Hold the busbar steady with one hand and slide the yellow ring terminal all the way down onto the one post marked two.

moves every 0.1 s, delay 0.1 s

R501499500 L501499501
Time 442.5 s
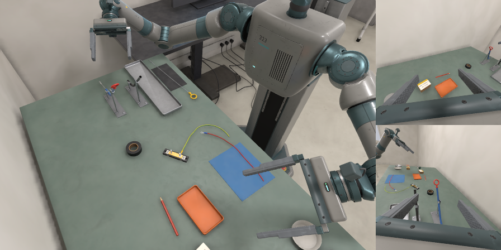C551 R426647453511539408401495486128e472679546 L539638303413549500487477597128e657665313

R501497500 L501498501
R501493501e499494499 L501494501e499495500
R501487501e500488499 L501488500e499489500
R501481501e500481499 L501480500e499482500
R501475501e499476499 L502475500e498477500
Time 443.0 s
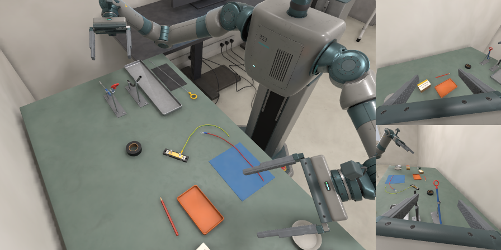C551 R426644453511539408401496486128e472676546 L539636303413549500487477596128e657661313

R501470500e498472499 L502470501e497473499
R501467500e497470500 L501468501e497471498
R502470500e498472500 L501470501e497472498
R502472501e499474499 L501472500e498474499
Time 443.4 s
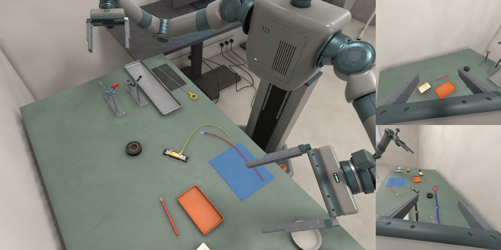C551 R426634453511539409401495486128e471665546 L539625303413549500487477596128e657652312

R501473501e500475499 L501473500e498475500
R501473501e499474499 L501472500e499475500
R501474500e499475499 L501474501e499476500
R501476500e500476499 L501476501e499477500
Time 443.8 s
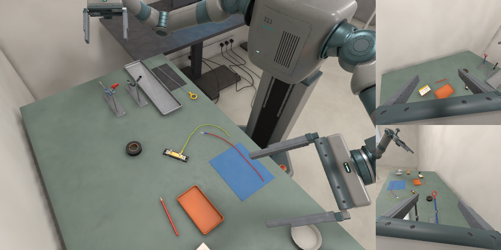C551 R426625453511539409401495486128e471657546 L539616303413549500487477596128e656642312

R501475500e500475499 L501475501e499476500
R501474501e500475499 L501474500e499475500
R502473501e499474499 L502473500e499475500
R502473501e499475499 L502474501e499476500
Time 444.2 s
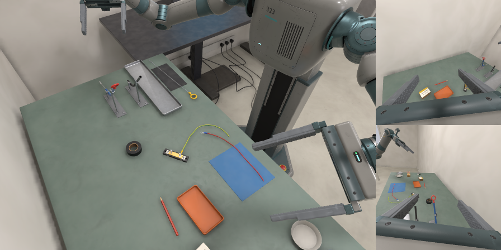C551 R426616453511539408401495486128e471648546 L539607303413549500487477596128e657634312

R502474500e499475499 L502474501e498476500
R501475500e500476499 L501476501e499477500
R501476500e500476499 L501476500e499477500
R501476501e500476499 L501476500e499477500
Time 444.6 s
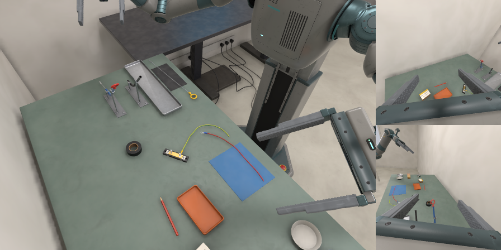C551 R426607453511539409401495486128e471639546 L539599303413549500487477596128e657625312

R501474501e499475499 L501474500e498476500
R501475501e500476499 L501476501e499477500
R501480500e501479498 L501480501e500479502
R501487500e502486498 L501487501e501486502
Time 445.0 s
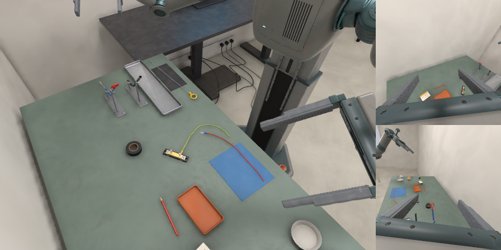C551 R426599453511539408401495486128e472631546 L539590303413549500487477596128e657617313

hold
R502497501
hold
hold
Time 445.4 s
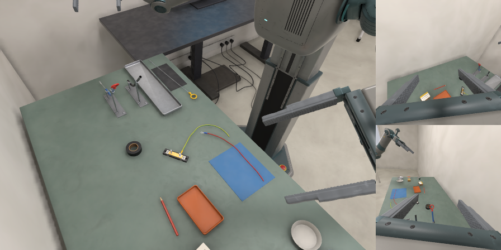C551 R426597453511539408401496486128e472629546 L539588303413549500487477596128e657615313

hold
R504501498501501500460 L501502503500501500460
R508506494502502500460 L500507507499502500460
R516515486504503500460 L497517513499503499460
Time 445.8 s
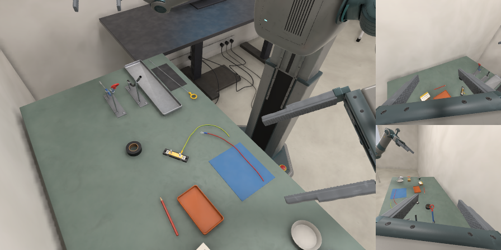C551 R427597453511539409401496487107e473630546 L539589303413549500488477597104e657616313

R524523480506504500460 L495526519498505498460
R532532472508506500460 L492537526497507497464
R539538466510507500460e512517499 L490544532496508496500
R543543462511508500500e510517495 L489550537496509496500
